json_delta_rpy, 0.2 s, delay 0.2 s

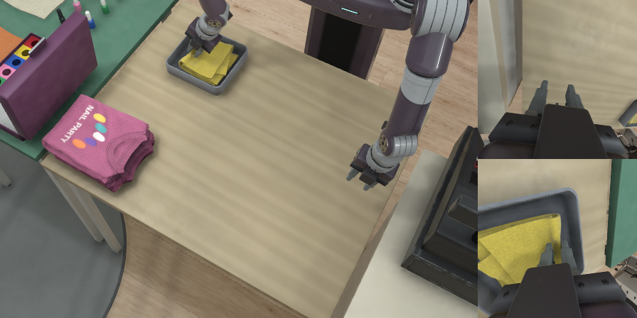R 226 -358 42, 0 -40 -92, -4 -92 40, 18. L 442 272 141, -1 -18 -98, 1 -98 18, 38. Base. Camera 1090 299 1300, -42 -24 -88, -50 87 0

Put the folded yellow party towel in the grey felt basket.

{"right": {"position": {"x": -0.6, "y": -4.1, "z": 8.8}, "rotation": {"roll": 6.6, "pitch": 0.1, "yaw": 0.0}, "grip": 0.29}, "left": {"position": {"x": 0.0, "y": -0.4, "z": 0.1}}}
